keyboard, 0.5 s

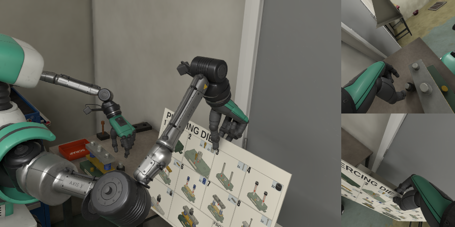R 139 504 931, -14 98 -12, 79 18 59, 0, tips 16 39 124, 25 50 126, 7 51 124, -10 43 56, -22 42 51. L -156 815 1415, 0 100 -1, -72 0 69, 26, tips 15 -18 124, 15 -75 125, 7 -43 75, -10 -40 66, -21 -39 60. Base. Camera 907, 2 42 91, 100 -4 0

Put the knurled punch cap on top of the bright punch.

L> d1 f10 x1
